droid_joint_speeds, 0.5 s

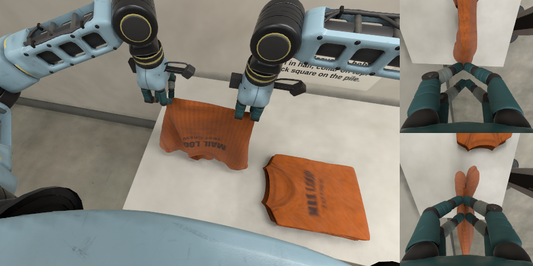R joints 103 28 -96 111 95 -85 -98, 415 -43 1206, 8 0 -100, -100 1 -8, 0, tips 19 -12 130, 19 1 130, -19 5 131, -19 -11 130. L joints 75 52 -67 122 84 -102 67, 416 175 1206, 8 0 -100, -100 1 -8, 0, tips 19 2 130, 19 -13 130, -19 -7 132, -19 4 132. Torso joints 902. Base. Head 12 60. Camera 122 14 1584, 48 10 -87, 20 -98 0

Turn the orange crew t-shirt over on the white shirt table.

[-0.01, -0.01, 0.00, -0.02, 0.00, 0.00, -0.02, 1.00, 0.000, 0.000, 0.000, 0.000, 0.000, 0.000, 0.000, 0.000, 0.000, 0.000, 0.000, 0.000, 0.00, -0.01, 0.00, -0.02, -0.01, 0.00, -0.02, 1.00, 0.000, 0.000, 0.000, 0.000, 0.000, 0.000, 0.000, 0.000, 0.000, 0.000, 0.000, 0.000, 0.000, -0.308, 0.000, -0.010, 0.00, 0.00]
